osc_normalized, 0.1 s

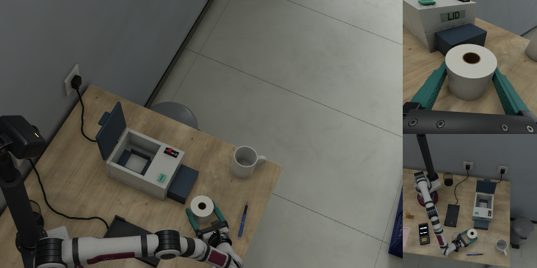R 483 101 911, 0 94 -34, 100 0 -1, 73. Camera 10 -639 2789, 26 45 -85, 93 -36 9

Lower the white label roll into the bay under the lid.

[0.001, 0.001, 0.017, -0.001, -0.010, 0.007, -0.57]
